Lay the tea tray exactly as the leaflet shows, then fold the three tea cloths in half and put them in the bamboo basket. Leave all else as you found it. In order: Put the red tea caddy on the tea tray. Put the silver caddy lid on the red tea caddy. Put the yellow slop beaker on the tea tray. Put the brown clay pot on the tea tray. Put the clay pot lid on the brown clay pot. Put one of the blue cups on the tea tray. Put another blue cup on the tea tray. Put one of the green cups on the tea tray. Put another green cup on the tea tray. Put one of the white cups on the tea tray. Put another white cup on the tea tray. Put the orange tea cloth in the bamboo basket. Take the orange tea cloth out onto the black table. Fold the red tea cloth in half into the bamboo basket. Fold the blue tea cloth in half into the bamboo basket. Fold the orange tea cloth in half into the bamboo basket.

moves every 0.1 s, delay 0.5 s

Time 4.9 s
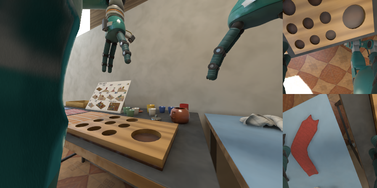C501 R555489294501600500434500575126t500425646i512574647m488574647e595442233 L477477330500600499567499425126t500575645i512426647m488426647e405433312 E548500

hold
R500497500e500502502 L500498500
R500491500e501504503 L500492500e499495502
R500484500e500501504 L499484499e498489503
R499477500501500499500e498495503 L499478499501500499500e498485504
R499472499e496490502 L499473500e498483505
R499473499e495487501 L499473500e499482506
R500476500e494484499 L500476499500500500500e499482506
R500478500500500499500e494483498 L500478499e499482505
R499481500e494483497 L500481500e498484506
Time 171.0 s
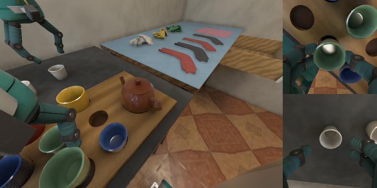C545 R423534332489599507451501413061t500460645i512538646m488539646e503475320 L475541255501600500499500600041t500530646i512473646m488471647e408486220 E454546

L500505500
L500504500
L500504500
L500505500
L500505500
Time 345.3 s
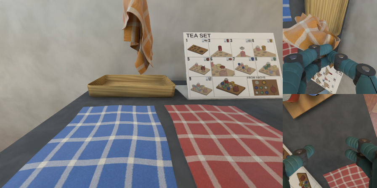C522 R640487284500600500459500409051t500466645i512533647m488533647e629429210 L492452327524582552492449585000t500503644i512495645m488496646e410436294 E500523

hold
hold
hold
hold
hold
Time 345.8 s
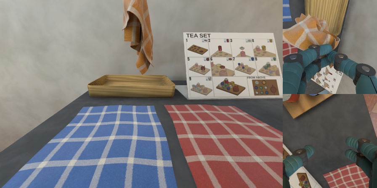C522 R640487284500600500459500409051t500466645i512533647m488533647e629429210 L492452327524582552492449585000t500503644i512495645m488496646e410436294 E500523

hold
hold
hold
hold
hold
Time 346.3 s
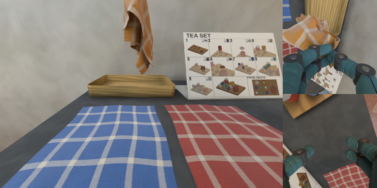C522 R640487284500600500459500409051t500466645i512533647m488533647e629429210 L492452327524582552492449585000t500503644i512495645m488496646e410436294 E500523

hold
L502500500500501499500
L504500500500501498500
L507501499499501498500
L509501499499501498500
L511501500499501497500
L512501500498501496500
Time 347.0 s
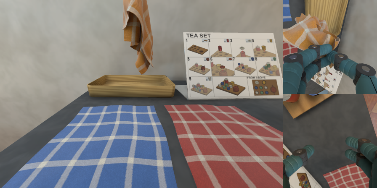C522 R640487284500600500459500409051t500466645i512533647m488533647e629429210 L492452327524582551493449585000t500503644i512495645m488496646e410436294 E500523

L514501499498501496500
L517501499498502496500
L519501499497502495500
L520501499497502494500
L522502499497502493500
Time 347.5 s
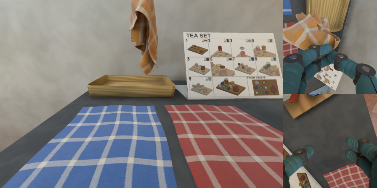C522 R640487284500600500459500409051t500466645i512533647m488533647e629429210 L497452327530582549491451587000t500503644i512495645m488496646e413437295 E500523

L525502499496503493500
L527502499496503493500
L528502499496503492500
L529502499496503492500
L529502498496503492500
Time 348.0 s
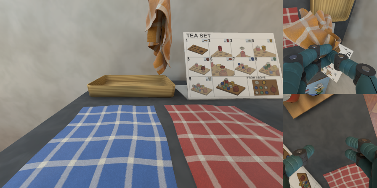C522 R640487284500600500459500409051t500466645i512533647m488533647e629429210 L508453326539581544490457590000t500503644i512495645m488497646e418439298 E500523

L530502498496503491500
L530502499496503491500
L529503499496503492500
L529504499496503492500
L529504500496503492500
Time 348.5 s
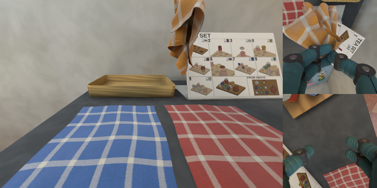C522 R640487284500600500459500409051t500466645i512533647m488533647e629429210 L524454325553578534489466593000t500503644i512495645m488497646e427444301 E500523

L529505500496503492500
L529505500496503493500
L529505500497502494500
L530506499
L530507499
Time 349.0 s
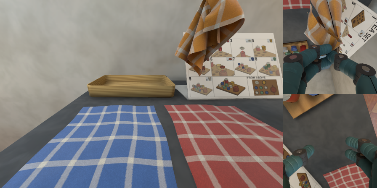C522 R640487284500600500459500409051t500466645i512533647m488533647e629429210 L541455324566571525490475596000t500503644i512495645m488497646e437449303 E500523

L529507500
L529508500
L529509501
L528509501
L527508501
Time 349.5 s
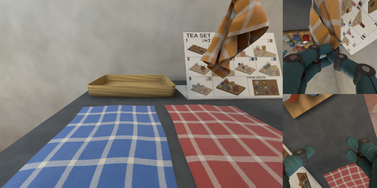C522 R640487284500600500459500409051t500466645i512533647m488533647e629429210 L558459324572567520491480598000t500503644i512495646m488497645e449453302 E500523

L526508501
L525508501
L523508500
L522507500
L520506501
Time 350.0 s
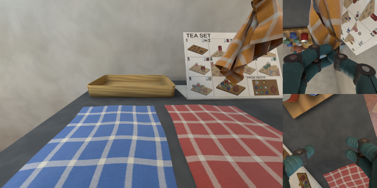C522 R640487284500600500459500409051t500466645i512533647m488533647e629429210 L573463324572567520491480598000t500503644i512495646m488497645e463453299 E500523

L519506501
L517506501
L516505500
L515504500
L514504500
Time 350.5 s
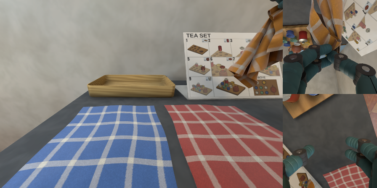C522 R640487284500600500459500409051t500466645i512533647m488533647e629429210 L586467325572567520491480598000t500503644i512495646m488497645e476452294 E500523

L512503500
L511503500
L509503501
L508502500
L506502500
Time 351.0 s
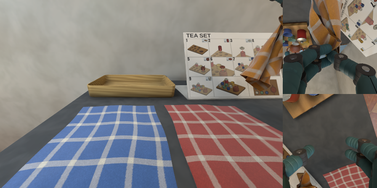C522 R640487284500600500459500409051t500466645i512533647m488533647e629429210 L595470325572567520491480598000t500503644i512495646m488497645e485452288 E500523

L505502500
L504501500
hold
hold
hold
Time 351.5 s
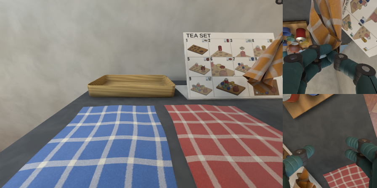C522 R640487284500600500459500409051t500466645i512533647m488533647e629429210 L600472325572566520491480598000t500503644i512495646m488497645e491451283 E500523

hold
L500502500
L501504498
L501505497499500500500
L501506496
